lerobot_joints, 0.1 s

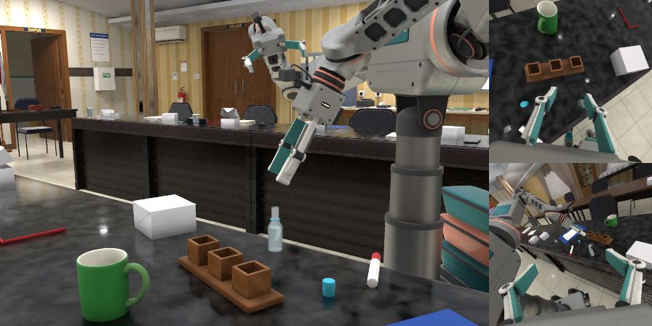R joints 54 49 -36 125 -87 74 -31, 420 -74 425, -2 92 -40, 96 -9 -26, 144. L joints -42 117 25 134 -135 58 65, 490 359 198, 47 -3 -88, 5 -100 6, 64. Torso joints 359. Camera 653 1243 374, -10 -98 -18, -99 10 -1
{"right_j1.pos": 54.3, "right_j2.pos": 49.4, "right_j3.pos": -35.9, "right_j4.pos": 124.7, "right_j5.pos": -86.6, "right_j6.pos": 73.7, "right_j7.pos": -31.3, "right_grip.pos": 100, "left_j1.pos": -42.2, "left_j2.pos": 116.8, "left_j3.pos": 25.2, "left_j4.pos": 134.3, "left_j5.pos": -134.9, "left_j6.pos": 57.9, "left_j7.pos": 64.9, "left_grip.pos": 45, "t1.pos": 359.1}

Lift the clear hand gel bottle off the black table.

{"right_j1.pos": 54.3, "right_j2.pos": 49.4, "right_j3.pos": -35.9, "right_j4.pos": 124.7, "right_j5.pos": -86.5, "right_j6.pos": 73.7, "right_j7.pos": -31.4, "right_grip.pos": 100, "left_j1.pos": -52.4, "left_j2.pos": 127.5, "left_j3.pos": 31.5, "left_j4.pos": 136.9, "left_j5.pos": -138.9, "left_j6.pos": 60.1, "left_j7.pos": 75.5, "left_grip.pos": 45, "t1.pos": 359.1}
